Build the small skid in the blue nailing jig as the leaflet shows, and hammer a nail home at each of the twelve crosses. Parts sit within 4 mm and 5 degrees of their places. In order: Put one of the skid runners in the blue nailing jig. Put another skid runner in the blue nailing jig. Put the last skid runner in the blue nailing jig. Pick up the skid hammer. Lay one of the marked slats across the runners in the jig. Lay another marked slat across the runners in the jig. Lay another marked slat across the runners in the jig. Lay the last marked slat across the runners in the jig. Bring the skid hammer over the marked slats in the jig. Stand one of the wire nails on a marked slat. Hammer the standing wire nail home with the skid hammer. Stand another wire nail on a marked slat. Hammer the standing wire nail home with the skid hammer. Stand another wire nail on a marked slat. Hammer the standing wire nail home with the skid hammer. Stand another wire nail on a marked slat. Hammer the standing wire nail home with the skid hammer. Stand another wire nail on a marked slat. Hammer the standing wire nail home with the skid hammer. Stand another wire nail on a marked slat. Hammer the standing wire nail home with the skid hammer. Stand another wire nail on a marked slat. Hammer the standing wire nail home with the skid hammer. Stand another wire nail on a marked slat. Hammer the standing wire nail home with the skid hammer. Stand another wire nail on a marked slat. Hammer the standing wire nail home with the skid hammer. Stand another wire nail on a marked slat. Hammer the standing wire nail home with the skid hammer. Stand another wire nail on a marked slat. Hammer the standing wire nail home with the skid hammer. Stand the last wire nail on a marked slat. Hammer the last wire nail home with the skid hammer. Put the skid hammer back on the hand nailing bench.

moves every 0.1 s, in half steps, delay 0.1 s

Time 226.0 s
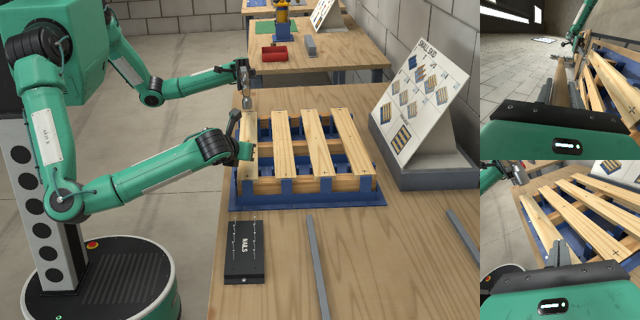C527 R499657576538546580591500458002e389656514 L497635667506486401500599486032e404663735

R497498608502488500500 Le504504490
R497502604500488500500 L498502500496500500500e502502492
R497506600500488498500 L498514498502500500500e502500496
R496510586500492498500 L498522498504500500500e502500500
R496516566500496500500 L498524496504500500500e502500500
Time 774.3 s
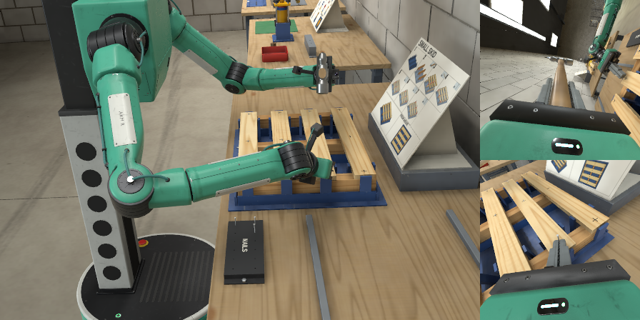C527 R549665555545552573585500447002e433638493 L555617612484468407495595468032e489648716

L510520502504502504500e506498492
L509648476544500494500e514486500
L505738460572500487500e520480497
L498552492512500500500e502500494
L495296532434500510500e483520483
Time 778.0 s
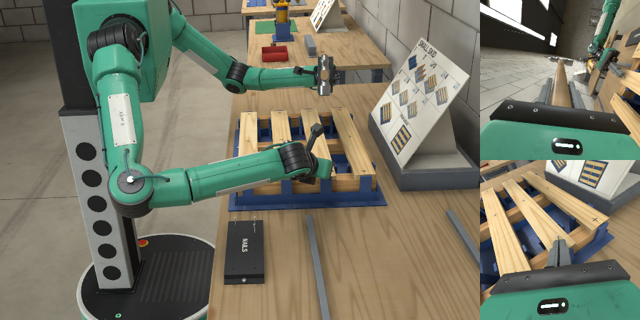C527 R549665555545552573585500447002e433638493 L556618612484469406495595469032e489648716

L501644476542500495500e510490504
L505738464570500488500e520480501
L500550496512500498500e502498498
L493296534434500510500e483522483
L491294538434500510490e485520481
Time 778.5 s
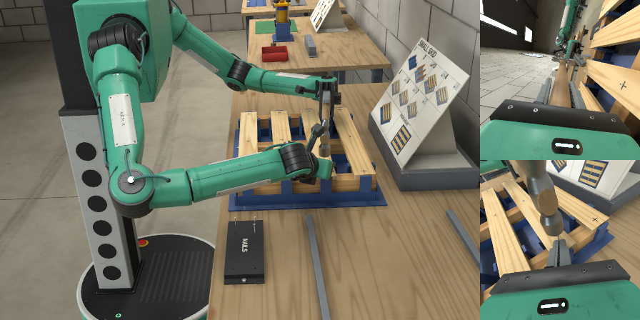C527 R550665555545551573585500448002e433638493 L557636608483488402497599488034e491646717

L493418522472500505468e489516478
hold
L500496502
L498494502492500500500
L496494502490500500500
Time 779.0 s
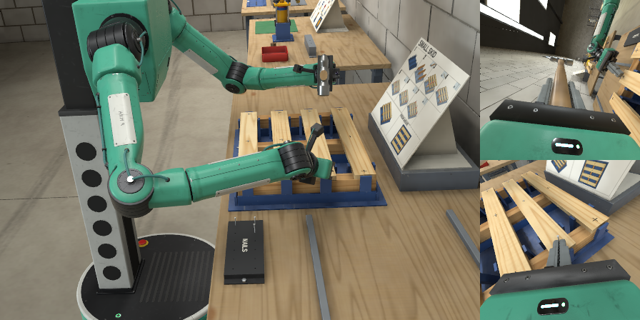C527 R549665555545552573585500447002e433638493 L556617612484470406495595471032e489648716

hold
hold
L498494502492500500500
hold
hold
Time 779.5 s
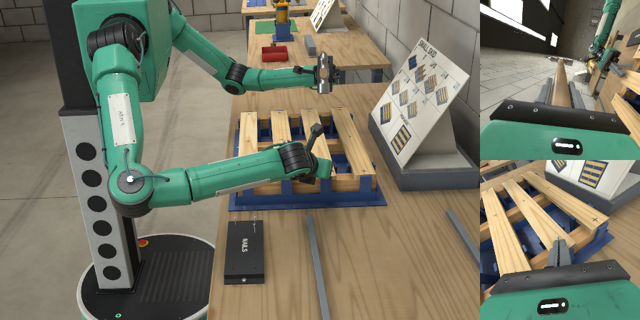C527 R549665555545552573585500447002e433638493 L556617612484468407495595468032e488649715

hold
L498522496504500500500
L501650474544500494500e514482514
L503740464572500490500e524474511
L500552498512500498500e504498500
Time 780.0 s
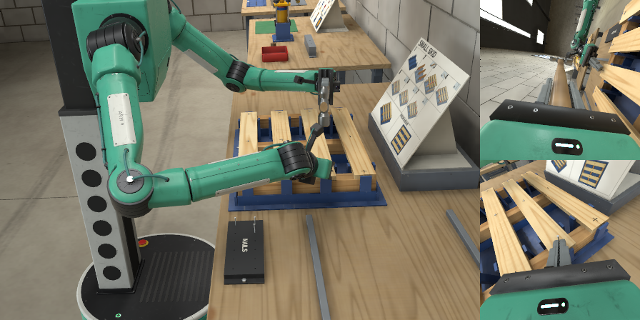C527 R549665555545552573585500447002e433638493 L556639608483491402498600491032e490647717

L493300532432500508500e481524481
L491294536434500508500e485520481
L493418520e491516478
Le495510484
L500496502494500502500e498504488
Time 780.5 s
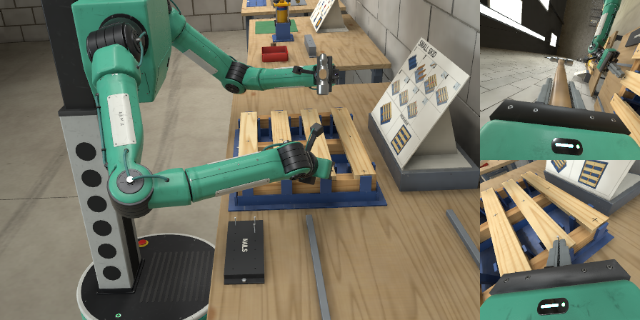C527 R549665555546552573585499447002e433638493 L556618612484469406495595469032e489648717

Le498504488
Le498506488
hold
L496496500
L496522496502500498500
L501652474542500493500
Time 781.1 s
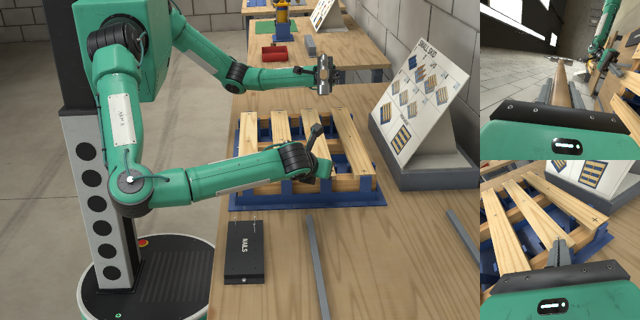C527 R549665555545552573585500447002e433638493 L556618612484469406494595469032e489648716

L505740466572500488500
L500554496514500500500e506492506
L493296532434500510500e490512494
L489292536436500508500e488516486
L493414520466500503500e489514478
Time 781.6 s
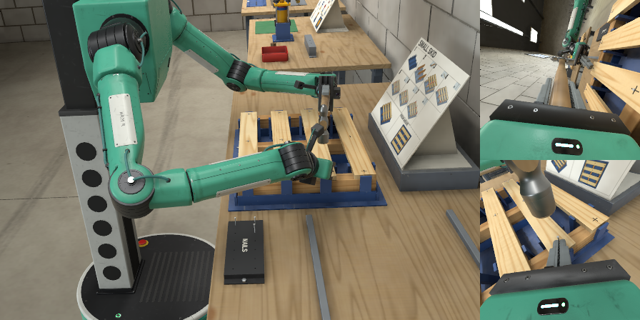C527 R550665555545552573585500447002e433638493 L556628610483480403496598481032e490647718

Le496508486
Le500506488
Le498506490
Le498504490
Le498504490
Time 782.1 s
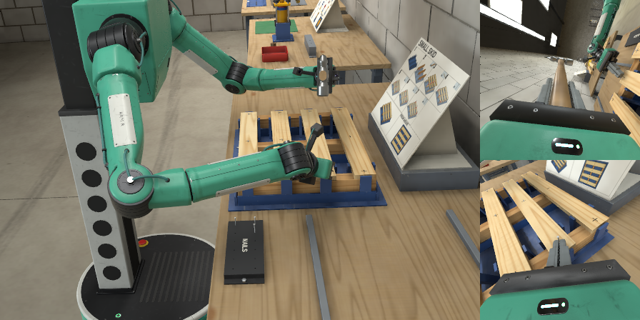C527 R549665555545552573585500447002e433638493 L556618612484469406495595469032e489648716

Le498504490
R498498502500500500514 L498494500496500500500e500502490
R498498502500500500512 L498494498500500500500e504498494
L498494496502500500500e506496496
L498494496502500500500e506494496
R492490492 L498494496502500500500e508494494
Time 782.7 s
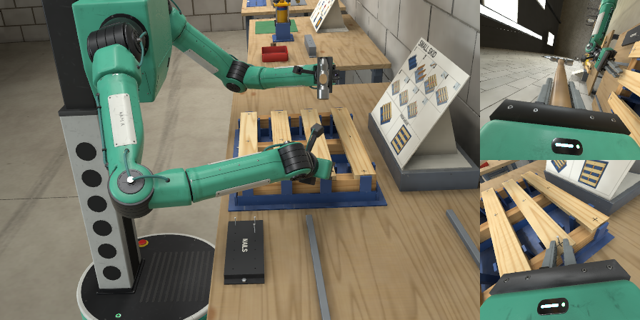C527 R549665555545552573585500447014e433638493 L556619611484473405495596473032e490647718

R481482475 L498494494502500500500e508494494
R466476457500498500500 L496494494502500500500e508496494
R450478442500496500500 L496492494500502498500e508494494
R436488434502492498500 L496494496500502498500e508494494
R426506437504490498500 L498494496502500500500e506494494
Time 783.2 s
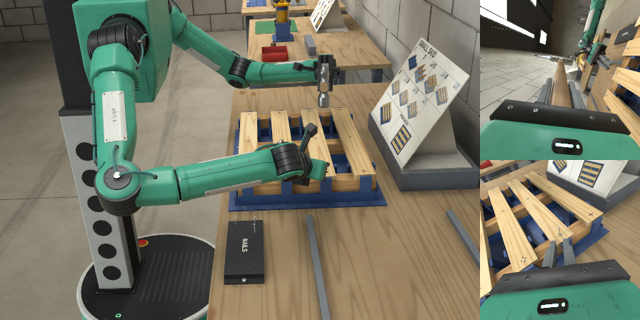C527 R543661546545552573586500448014e426633488 L556619609483480403497598481032e492644719

R424516441504488500500 L500578490528498495500e508488504
R422520443502486500500 L501726480570500488500e516480503
R424520443502486500500e450492496 L502674490550500492500e510490498
R424522441504486500500 L500406508464500507500e492516486
R422520441504486498500 L496384510470498507500e498504500
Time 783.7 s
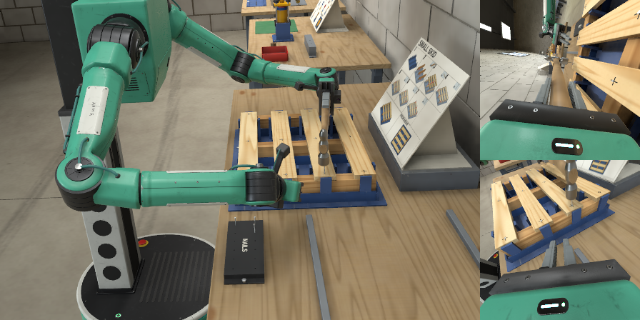C527 R523665529537549579591500458014e410626483 L556646606483510402502599510033e495641720

R420518443504486498500 L498588498538500491500e516480503
R424524445504486500500 L500648498548500492500e510488502
R432534446504488500500 L504412508472500505500e496508492
R449528462502490500500 L498304512442500512500e492514488
R471512485 L494360514462500505500e498506490
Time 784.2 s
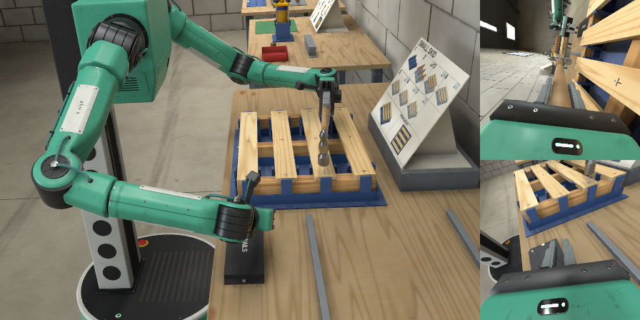C527 R503672512528546584595499469014e398625484 L557639606483503402500600503036e494642719

L494466510490500500500e496508492
hold
L500496502
hold
R494508500 L496496500494500502500
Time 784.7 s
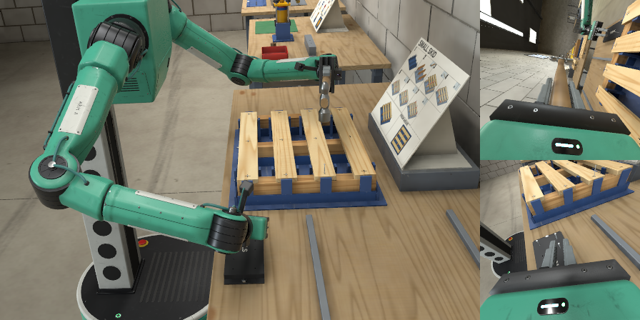C527 R500674510526546585596500471014e397625484 L557622608483491402498600491032e494641719

R492526498 L496504500496500504500
R494530498 L498590496522500499500
L502736492568500490500e510484502
R498502502 L502672498548500492500
L498406506466500505500
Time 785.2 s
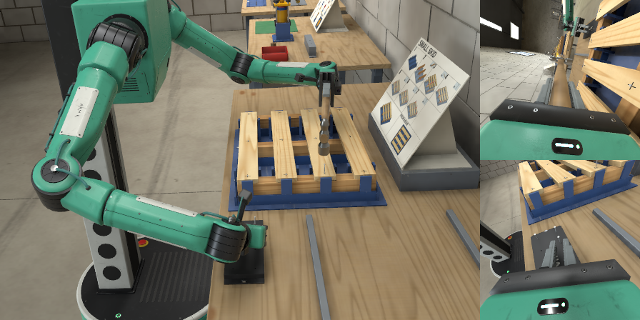C527 R499678510526545585596500471014e398627485 L557646606483516403501599516035e496639720

L496376506468500505500e496506500
L498592500538500493500e516478507
L500636502542498493500e510486504
L500406508470500505500e494510496
L498378506468500507500e498504500
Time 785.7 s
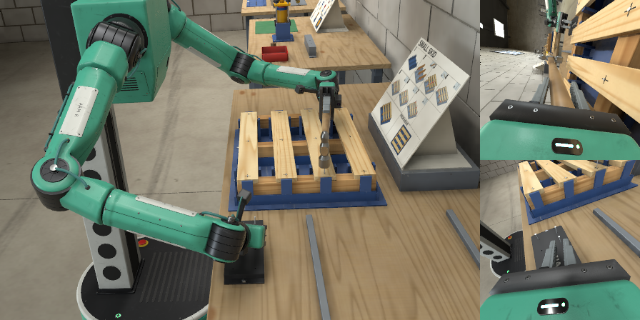C527 R499679510526546585596500471014e398627485 L557651606483517403502599517043e495641719

L498594500536500493500e514480504
L498638502542500493500
L498408508470500505500
L496296508440500512500e492516490
L496360510462500507500e502502494
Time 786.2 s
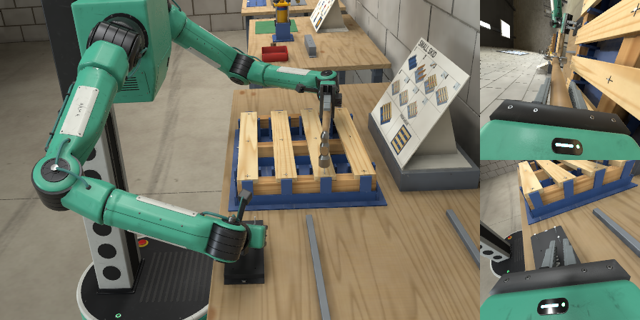C527 R500679510526546585596500471014e398627485 L557642606483506402499600506035e494642719

L496456508
L498498504496500500500
L498494502
hold
L496518500498500500500
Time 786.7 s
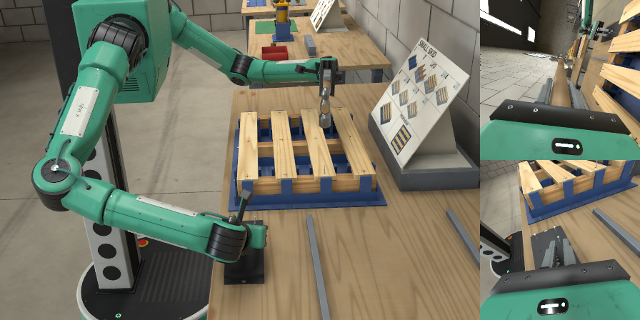C527 R499679510526546585596500471014e398627485 L557625607483492402497600492032e494641719

L498650494538500493500e506492502
L500740494570500488500e514482502
L500550504512500498500e502498500
L494350508456500510500e494510496
L496466502502500500500e510486508
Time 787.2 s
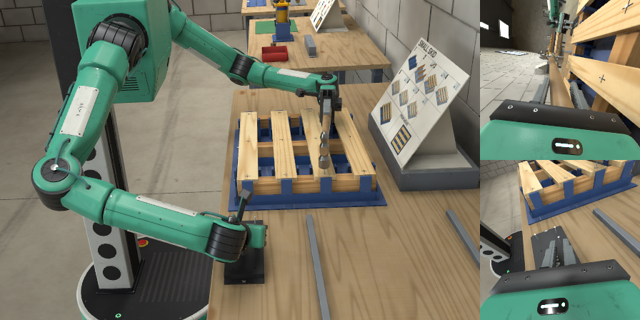C527 R499679510526546585596500471014e398627485 L557649606483508402500600509033e494642719

L498656498558500488500e518476501
L500556504518500497500e502498500
L500344510452500510500e492512494
L498470504498500500500
L498656500556500488500
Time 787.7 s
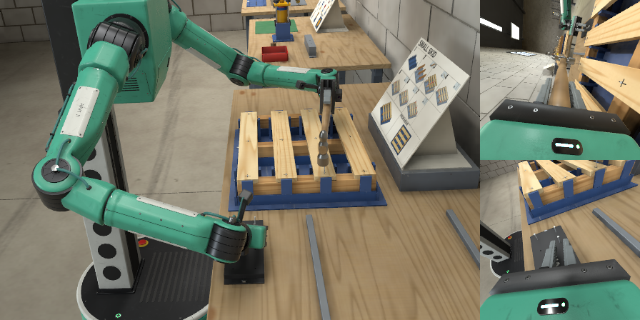C527 R500679510526546585596500471014e398627485 L557638606483500401498600501033e494642719

L498552504516500499500e502498502
L498318510446500512500e492512494
L496310510448500510500e496506494
L494410508
L496492504496500500500
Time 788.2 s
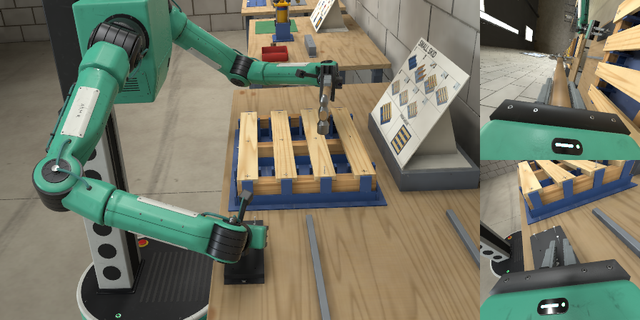C527 R500679510526546585596500471014e398627485 L557626607483491402497600491032e494642718

hold
L498494502494500500500
L500494506
L504518506500500498500
L504650498542500489500e506492500
